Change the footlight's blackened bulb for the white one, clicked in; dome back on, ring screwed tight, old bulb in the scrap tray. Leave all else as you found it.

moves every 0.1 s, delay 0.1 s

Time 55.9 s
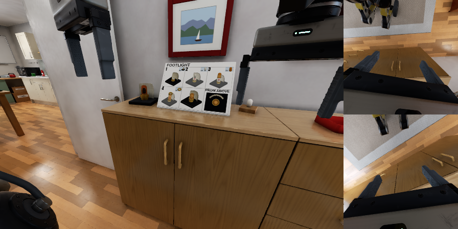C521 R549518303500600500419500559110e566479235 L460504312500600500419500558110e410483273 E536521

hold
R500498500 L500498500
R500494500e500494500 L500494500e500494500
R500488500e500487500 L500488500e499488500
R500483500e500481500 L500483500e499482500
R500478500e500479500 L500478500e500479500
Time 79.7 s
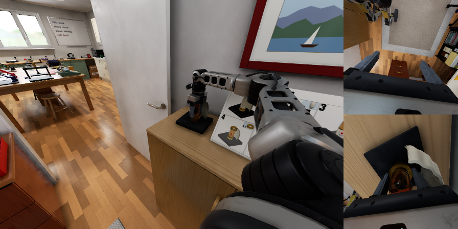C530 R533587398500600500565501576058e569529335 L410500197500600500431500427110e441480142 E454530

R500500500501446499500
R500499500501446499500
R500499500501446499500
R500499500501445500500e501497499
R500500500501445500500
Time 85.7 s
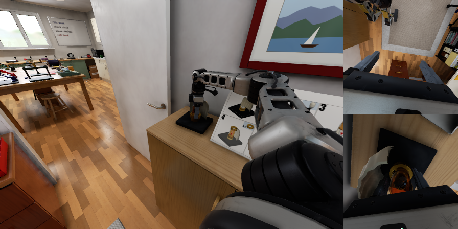C530 R533586398500600500504500400058e569527335 L410500197500600500431500427110e441480142 E454530

R500500500500446500500
R500500500500446500500
R500500500500446500500
R500500500500446500500
R500500500500446500500
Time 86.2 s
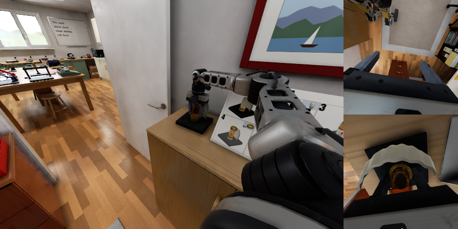C530 R533586398500600500586500449058e569528335 L410500197500600500431500427110e441480142 E454530

R500500500500445499500e500498499
R500500500500445499500
R500500500500446499500
R500500500500446499500
R500500500500446499500
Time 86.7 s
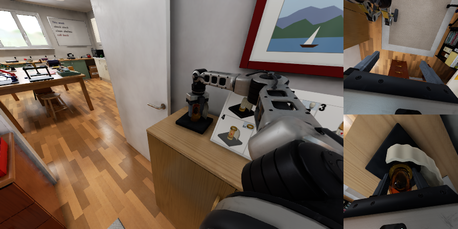C530 R533586398500600500589500545058e569528335 L410500197500600500431500427110e441480142 E454530

R500500500501446499500
R500500500501446499500e500497500
R500500500501446499500
R500500500501445499500
R500500500501445499500
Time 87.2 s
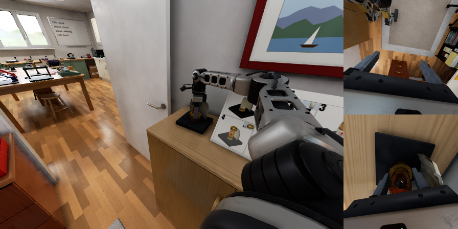C530 R533586398500600499511501599058e569528335 L410500197500600500431500427110e441480142 E454530

R500500500501446500500
R500500500501446500500
R500500500501446500500
R500500500501446500500
R500500500500446500500e499498501
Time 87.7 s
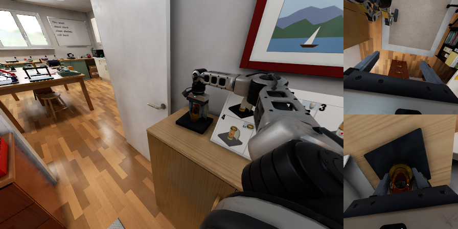C530 R533586398501600500422501563058e569529335 L410500197500600500431500427110e441480142 E454530

R500500500500446500500
R500500500500446500500
R500500500500449500500
R500500500500468500500
R500500500500488500500
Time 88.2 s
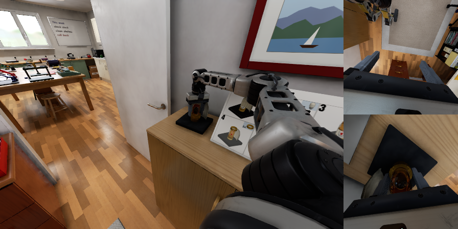C530 R533586398500600500403500474058e569529335 L410500197500600500431500427110e441480142 E454530

hold
hold
R500500500500500500510
hold
hold
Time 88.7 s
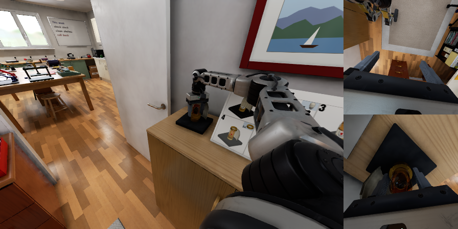C530 R533586398500600500405500470068e569529335 L410500197500600500431500427110e441480142 E454530

hold
R500500500500504500500
R500500500500522500500
R500500500500542500500
R500500500500552500500e499497500
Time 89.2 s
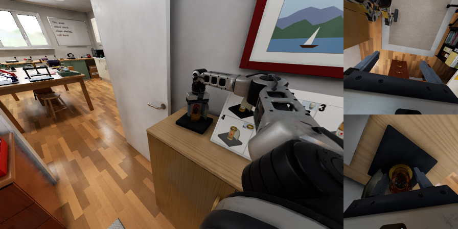C530 R533586398500600500400500491068e569529335 L410500197500600500431500427110e441480142 E454530

R500500500500554500500
R500499500500554501500
R500500500500554501500
R500500500500554500500
R500500500500554500500
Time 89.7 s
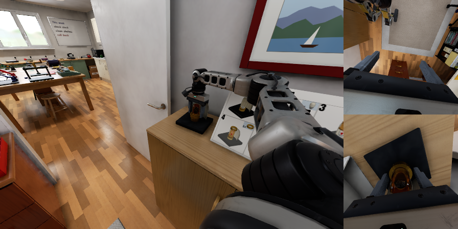C530 R533586398500600500438500579068e569529335 L410500197500600500431500427110e441480142 E454530

R500500500500555500500e500497499
R500500500500555500500
R500500500500554500500
R500501500500554500500
R500500500501554500500
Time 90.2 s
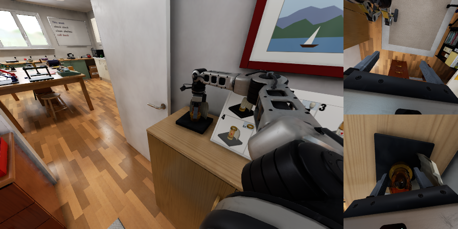C530 R533586398501600500533500594068e569528336 L410500197500600500431500427110e441480142 E454530

R500499500501554500500
R500500500500554501500
R500500500500554501500e500498500
R500500500500554500500
R500500500500554500500
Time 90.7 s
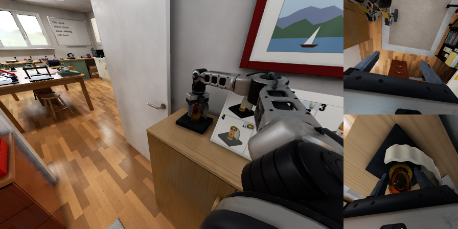C530 R533586398500600500597500523068e569529335 L410500197500600500431500427110e441480142 E454530

R500501500500554500500
R500500500500554500500e500497499
R500500500500554500500
R500499500500554501500
R500500500500554500500
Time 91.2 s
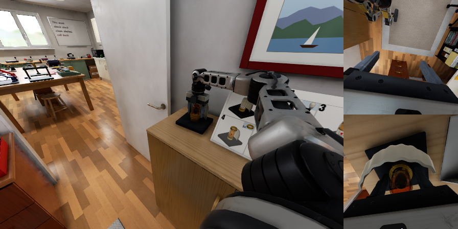C530 R533586398500600500573500431068e569528335 L410500197500600500431500427110e441480142 E454530

R500500500500554500500
R500500500500554500500
R501500500500554500500e500497499
R500500500500555500500
R499500500500551501500
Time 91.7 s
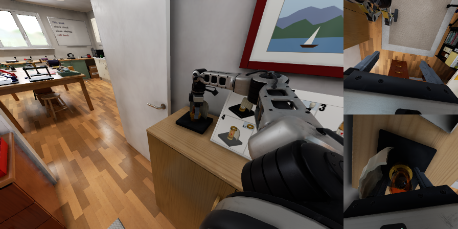C530 R533586398501600500481500402068e569527335 L410500197500600500431500427110e441480142 E454530

R500500500500532500500
R501500500500512500500
R500500500
R500500500500499500477
R500500500500499500500
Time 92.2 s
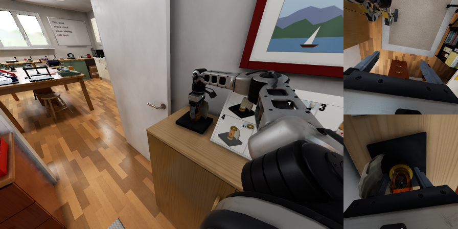C530 R533586398500600500445500416063e569527335 L410500197500600500431500427110e441480142 E454530

hold
hold
R500500500500497500500
R500500500500478500500
R500500500500458500500
R500500500500448500500
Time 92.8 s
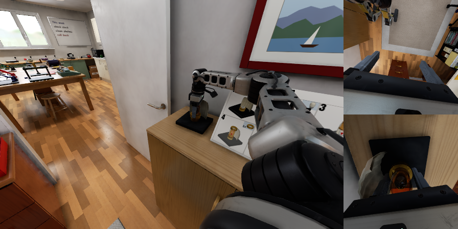C530 R533586398500600500465500406059e569527335 L410500197500600500431500427110e441480142 E454530

R500500500500446500500
R500500500500446500500e499498501
R500500500500446500500
R500500500500446499500
R500500500500445499500
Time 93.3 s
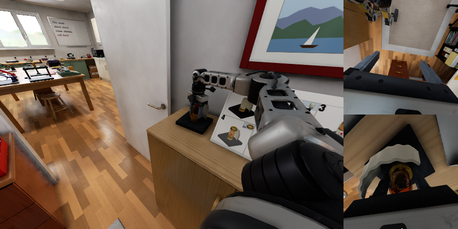C530 R533586398500600500559500419059e569528335 L410500197500600500431500427110e441480142 E454530

R500500500500445500500
R500500500500446500500
R500500500500446500500e500497499
R500500500500446499500
R500500500500446499500
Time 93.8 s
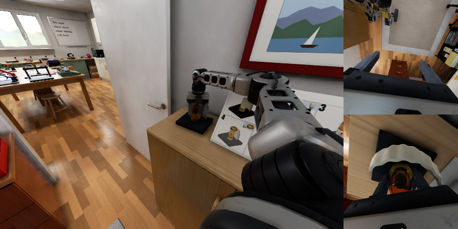C530 R533586398500600500600500506059e569528335 L410500197500600500431500427110e441480142 E454530

R500500500500446499500
R500500500500446499500
R500500500500446499500
R500500500501446499500
R500500500501445500500
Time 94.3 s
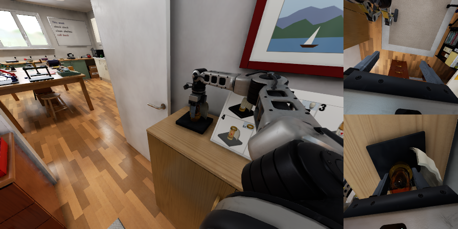C530 R533586398500600499549501587059e569528336 L410500197500600500431500427110e441480142 E454530

R500500500501445500500e501497499
R500500500501446500500
R500500500501446499500
R500500500501446500500
R500500500501446500500
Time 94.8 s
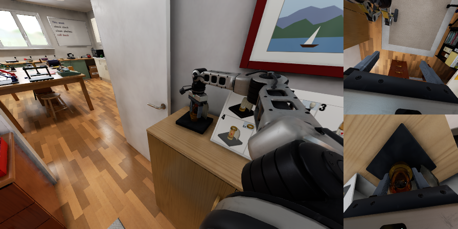C530 R533586398501600500453501588059e569528335 L410500197500600500431500427110e441480142 E454530

R500500500501446500500
R500500500500446500500
R500500500500446500500
R500500500500446500500
R500500500500449500500e500498500
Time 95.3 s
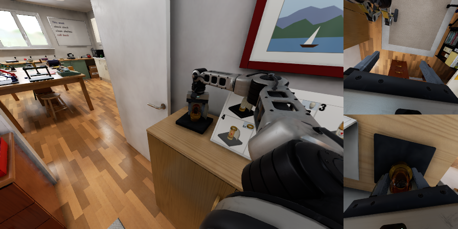C530 R533586398501600500400501509059e569529335 L410500197500600500431500427110e441480142 E454530

R500500501500468500500
R500500501500488500500
R500500500
hold
R500500500500500500510
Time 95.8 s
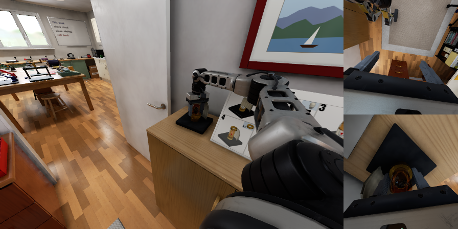C530 R533586398500600500405500470059e569529335 L410500197500600500431500427110e441480142 E454530

hold
hold
hold
R500498500
R500491500
R500485500
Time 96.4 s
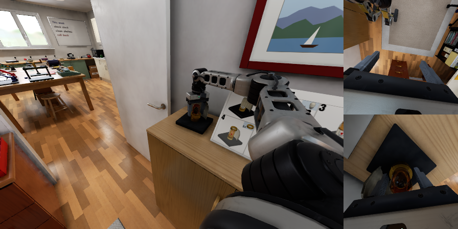C530 R533585398500600500405500470069e569529335 L410500197500600500431500427110e441480142 E454530

R500488500
hold
hold
R500500500500500500469
hold
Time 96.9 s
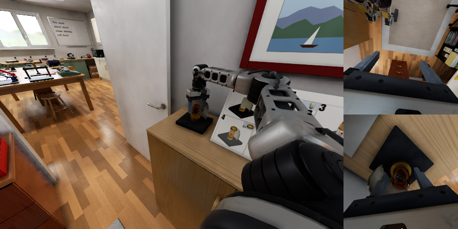C530 R533581398500600500405500470069e569528335 L410500197500600500431500427110e441480142 E454530

hold
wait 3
R500498500
R500495500
R500492500
R500491500
